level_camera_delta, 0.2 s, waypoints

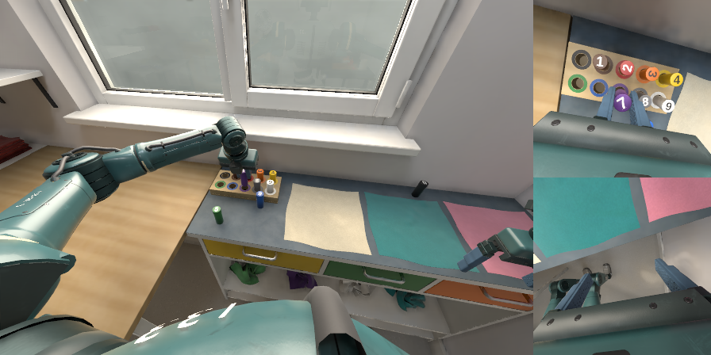R 495 425 167, 0 100 0, 97 0 -26, 110. L -78 430 495, 6 95 32, 98 0 -17, 25. Base. Head 15 42. Camera 1303, 0 67 74, 100 0 0

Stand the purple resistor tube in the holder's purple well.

R500500500 L500508500500500500495
